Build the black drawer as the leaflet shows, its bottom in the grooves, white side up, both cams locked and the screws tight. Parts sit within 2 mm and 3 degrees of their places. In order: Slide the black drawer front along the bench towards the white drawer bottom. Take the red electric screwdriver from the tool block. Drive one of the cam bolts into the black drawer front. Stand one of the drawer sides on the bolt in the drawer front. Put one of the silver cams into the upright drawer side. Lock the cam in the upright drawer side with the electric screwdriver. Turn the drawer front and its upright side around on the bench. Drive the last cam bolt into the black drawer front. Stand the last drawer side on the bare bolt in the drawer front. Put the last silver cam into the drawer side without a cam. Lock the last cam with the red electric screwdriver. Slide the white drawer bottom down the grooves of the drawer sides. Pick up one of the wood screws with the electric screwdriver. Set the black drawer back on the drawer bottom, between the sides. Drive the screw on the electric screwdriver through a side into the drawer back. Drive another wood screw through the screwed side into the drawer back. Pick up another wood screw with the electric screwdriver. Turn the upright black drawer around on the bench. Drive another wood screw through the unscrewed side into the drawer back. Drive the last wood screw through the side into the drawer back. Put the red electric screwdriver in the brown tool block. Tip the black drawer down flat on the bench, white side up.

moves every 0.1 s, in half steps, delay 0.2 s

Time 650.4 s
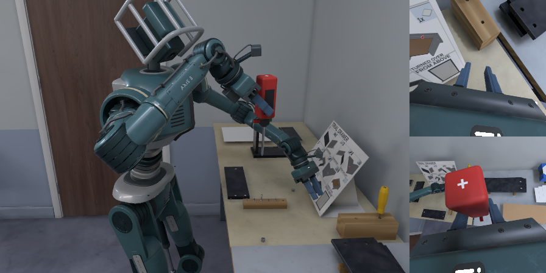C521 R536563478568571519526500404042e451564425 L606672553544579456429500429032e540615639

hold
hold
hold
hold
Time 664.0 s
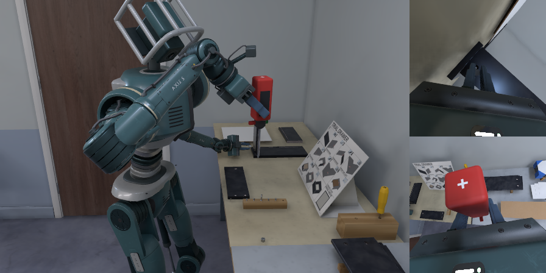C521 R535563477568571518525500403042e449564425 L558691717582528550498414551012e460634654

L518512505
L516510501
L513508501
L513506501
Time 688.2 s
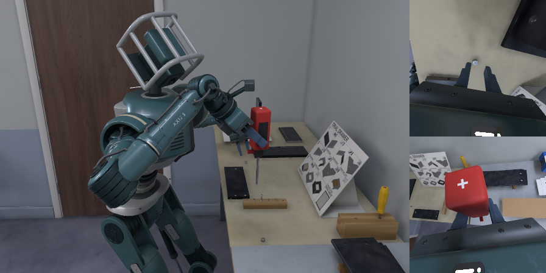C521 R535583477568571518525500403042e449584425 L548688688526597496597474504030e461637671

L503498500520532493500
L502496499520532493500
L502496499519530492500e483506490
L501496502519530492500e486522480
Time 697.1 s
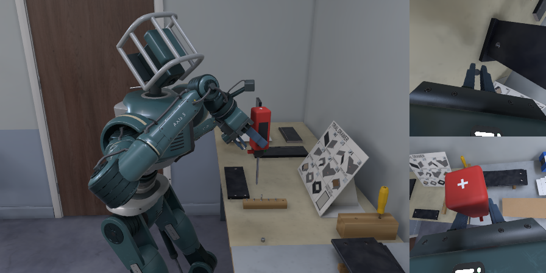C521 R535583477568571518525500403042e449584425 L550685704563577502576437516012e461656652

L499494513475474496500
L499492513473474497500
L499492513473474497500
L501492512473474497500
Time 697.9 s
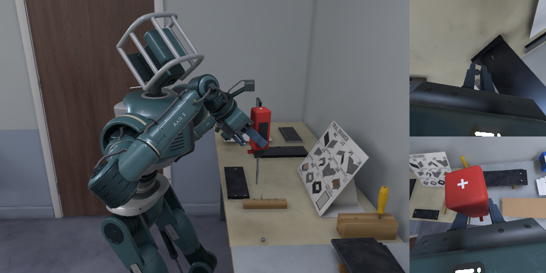C521 R535583477568571518525500403042e449584425 L549682709567574497557451566012e467657653

L501492512473476497500
L501490512473476497500
L499490513473476497500
L500490510473476497500
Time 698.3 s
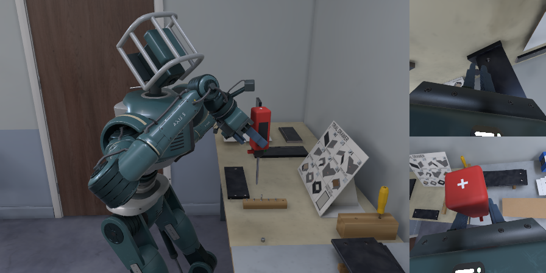C521 R535583477568571518525500403042e449584425 L550680712569572495542465584012e471657654

L500490510472476498500
L501490512470474496500
L501490512470476496500
L501490512470476496500
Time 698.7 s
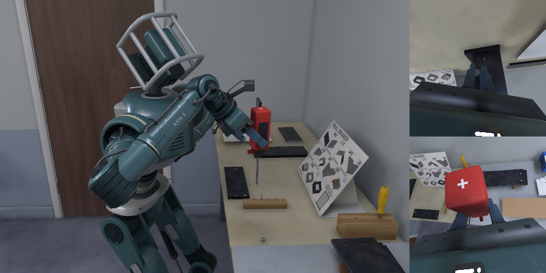C521 R535583477568571518525500403042e449584425 L550678714572569493525483595012e474657655

L501488512472476498500
L500488510472476498500
L500490510470478496500
L510502510472478495500
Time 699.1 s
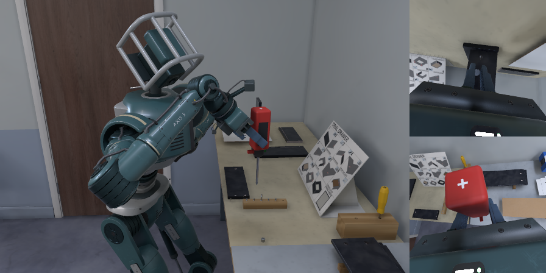C521 R535583477568571518525500403042e449584425 L550675716574566491508504600012e476656656

L517516510475480496500
L526534506484488499500e528504495
L530542501
L522532499500498500500
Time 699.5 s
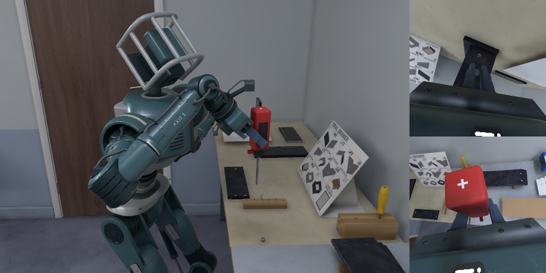C521 R535583477568571518525500403042e449584425 L553679718577563490495522597012e481656656

hold
L500502500
hold
hold
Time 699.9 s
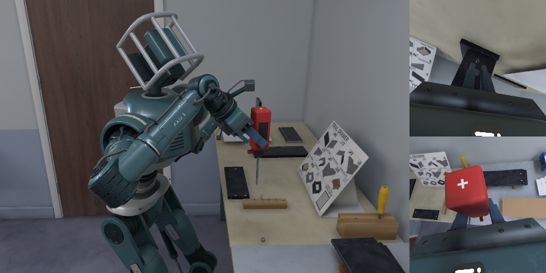C521 R535583477568571518525500403042e449584425 L556683718577563490494522597012e483657655

L507518495500502500500
L513536494
L516546491
L516542491500502500500
L517526493
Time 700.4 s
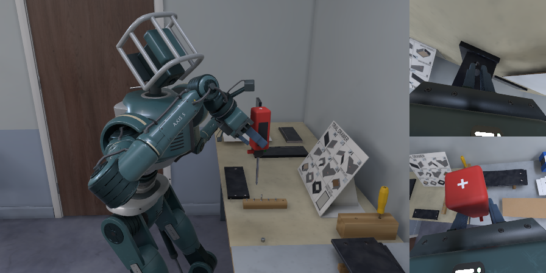C521 R535583477568571518525500403042e449584425 L558687717577563490495522597012e484658654

L519512499
L516504501
L510500500
L506498501
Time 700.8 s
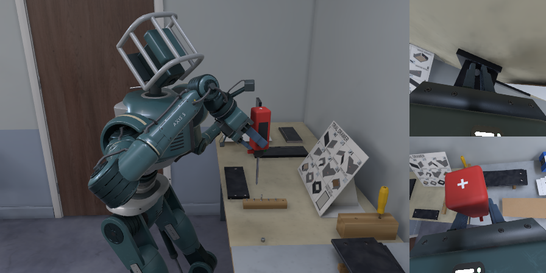C521 R535583477568571518525500403042e449584425 L562692715577563489496522598012e486657655

L503500500
L503500500
hold
L502500499
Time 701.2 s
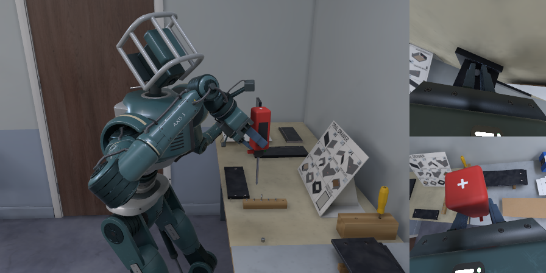C521 R535583477568571518525500403042e449584425 L563692716577563489496522598012e487657655

hold
L502502499
hold
L501500502
L502498503
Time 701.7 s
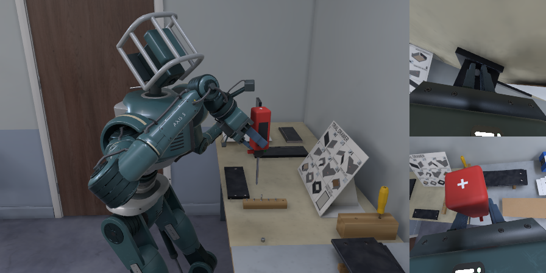C521 R535583477568571518525500403042e449584425 L563693715577563489496522598012e487657655

hold
L502500499
L502500499
L502502499
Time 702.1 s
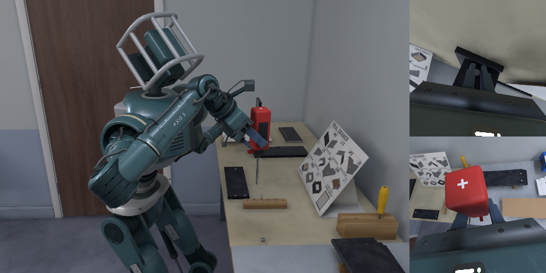C521 R535583477568571518525500403042e449584425 L564692716577563489496522598012e487657655

L503504500
L503506500
hold
L500502500
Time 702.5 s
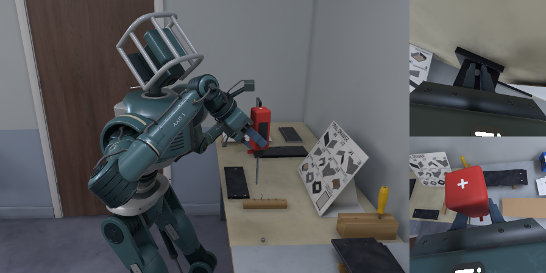C521 R535583477568571518525500403042e449584425 L564693716577563489496522598012e488657655

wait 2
L498500501
L496498501
L496494501
L498494501
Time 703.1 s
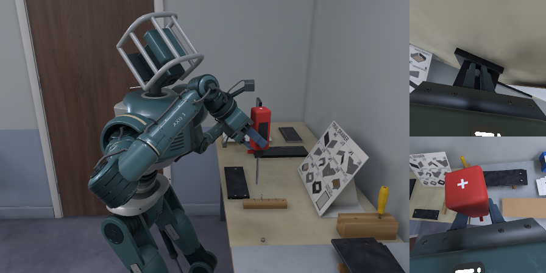C521 R535583477568571518525500403042e449584425 L564693716577563489496522598012e487657655

L500496500
hold
L500500500
hold
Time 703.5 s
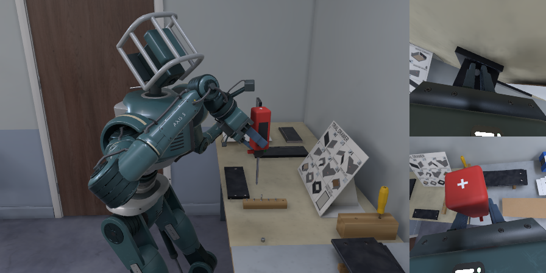C521 R535583477568571518525500403042e449584425 L563692716577563489496522598012e487657655

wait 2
L503498500
hold
L503500500
L503500500
L503498500
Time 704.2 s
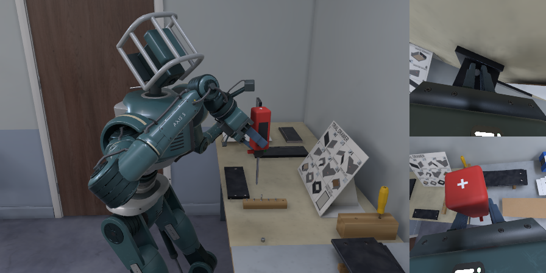C521 R535583477568571518525500403042e449584425 L564692716577563489496522598012e488657655

L503500500
hold
L502502499
hold
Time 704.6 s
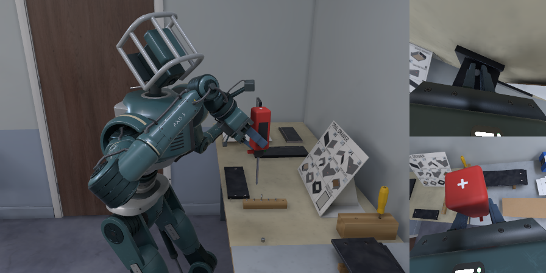C521 R535583477568571518525500403042e449584425 L565692716577563489496522598012e488657655

L501502502
hold
L504500502
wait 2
L503502500
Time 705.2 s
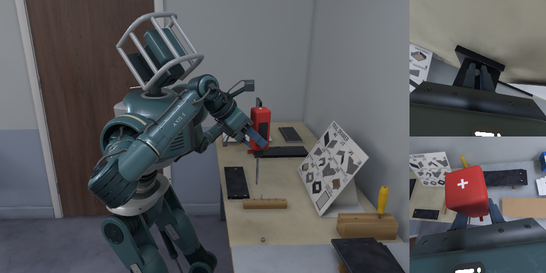C521 R535583477568571518525500403042e449584425 L565692716577563489496522598012e488656656

L503504500
L503506500
hold
hold
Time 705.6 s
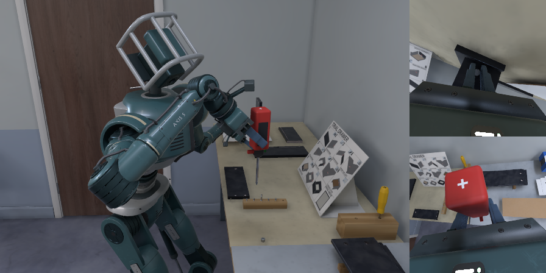C521 R535583477568571518525500403042e449584425 L565692716577563489496522598012e488656656

L500504500
L500502500
hold
hold
L500502500498500501516
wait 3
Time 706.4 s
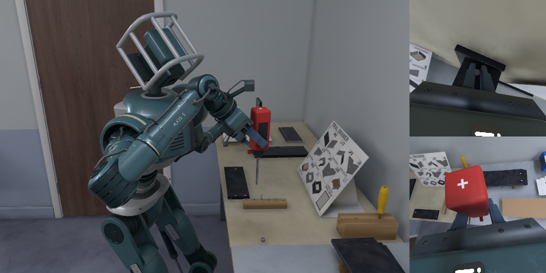C521 R535583477568571518525500403042e449584425 L565692716577563488496522597020e489656656

hold
hold
L480494499e491506491
L459484497e479510488
L451458496
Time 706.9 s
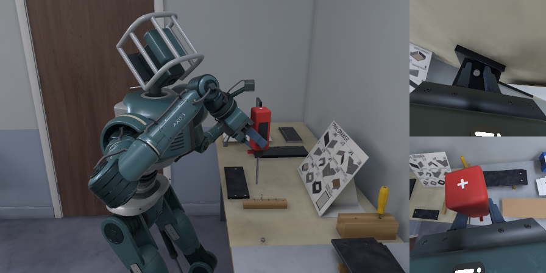C521 R535583477568571518525500403042e449584425 L565692716577563488496522597028e488657655

L451432490
L453434465
L452452439
L456476421e459536436
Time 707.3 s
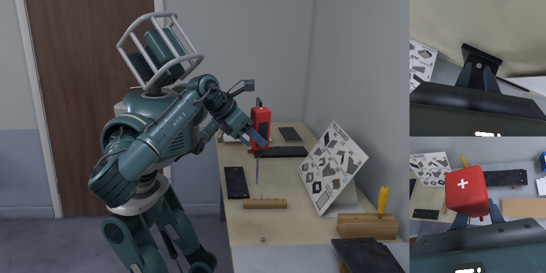C521 R535583477568571518525500403042e449584425 L555682714577563489496522597028e480659652

L462492412e464538425
L465500405e462534419
L468502410e465526422
L480502441
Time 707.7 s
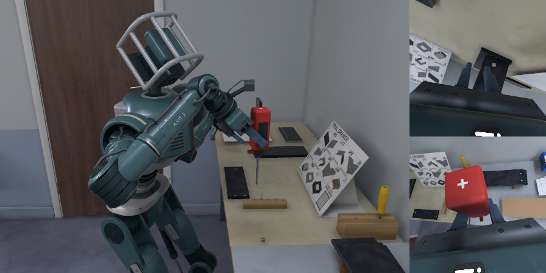C521 R535583477568571518525500403042e449584425 L546677697577563489496522597028e471666638

hold
L500502497
hold
hold
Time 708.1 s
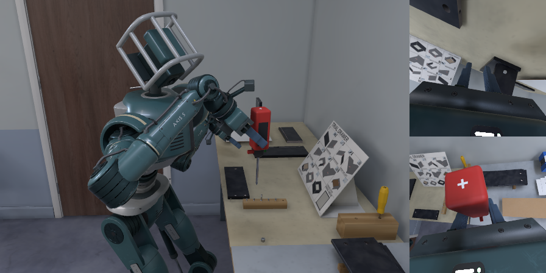C521 R535583477568571518525500403042e449584425 L542677687577563489496522597028e468668631

B499501499
B497503498
B495506497
B493509495
B491511493
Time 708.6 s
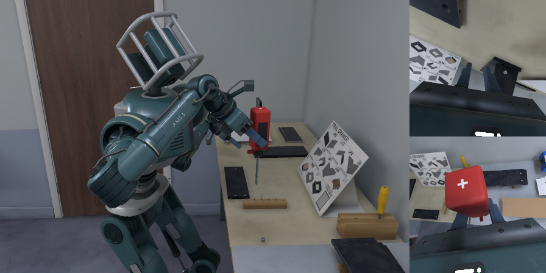C521 R534583477568571518525500403042e448584426 L542677688577563488496522597028e468668632

B489513491
B487516490
B485518488
B483520487
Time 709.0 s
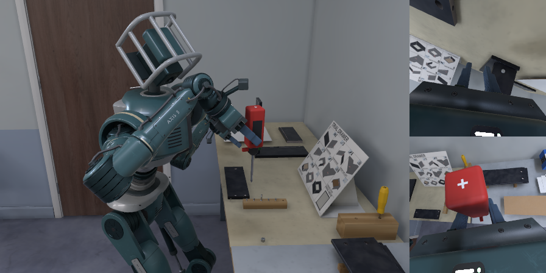C521 R530583482569571516522500403042e442584433 L543677692577563487499523597028e468668639

B481522485
B480525484
B478527483
B477529482
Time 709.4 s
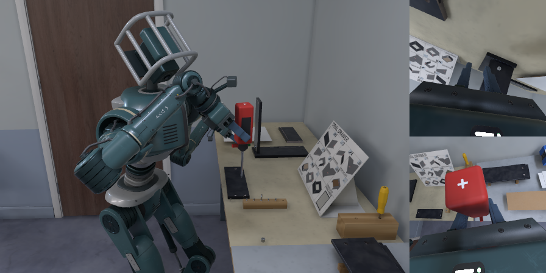C521 R523583489569571513518500402042e433584445 L545677699576563483503522597028e467668649

B475530481
B474532479
B473533478
B472535477
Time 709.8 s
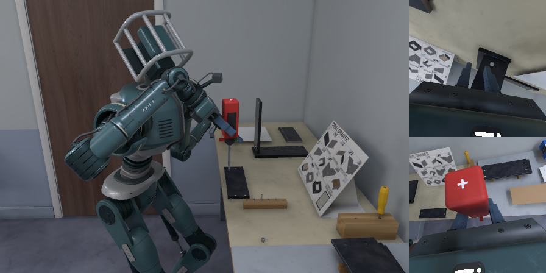C521 R514583501570571510513500401042e421584462 L547677709575563479508523597028e467668664

B470536477
B469538476
B469539475
B468540474
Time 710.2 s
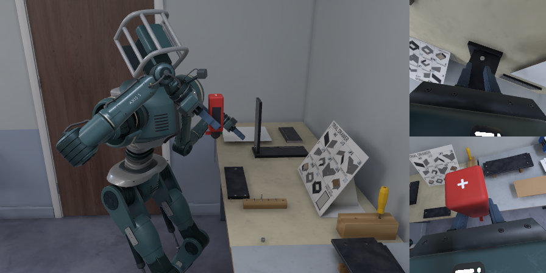C521 R504583515571571505506500400042e409584483 L551677720573563474514523596028e468668681

B467541474
B467541474
B467541474
B466542473
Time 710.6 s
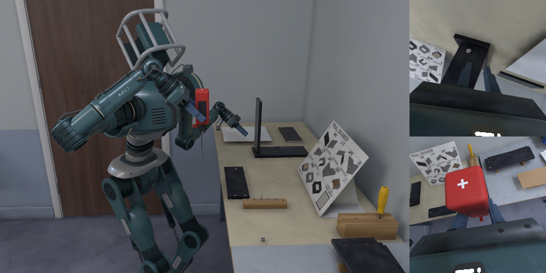C521 R494583532571571499499500400042e396584507 L557677733571563469522523595028e471668700

B466542473
B466542473
B466542473
B466542473
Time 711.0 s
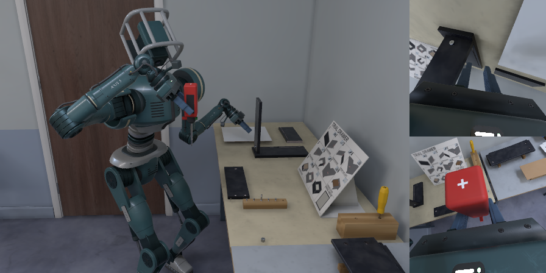C521 R485583550571571494491500400042e386584534 L563677746568563463529523593028e475668720

B467541474
B467541474
B468539475
B469538475
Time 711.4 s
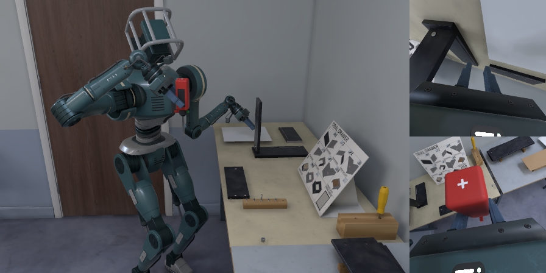C521 R477583569570571488483500401042e377584560 L571677758565563458537523590028e481668739

B470537476
B470537476
B471536477
B472534478
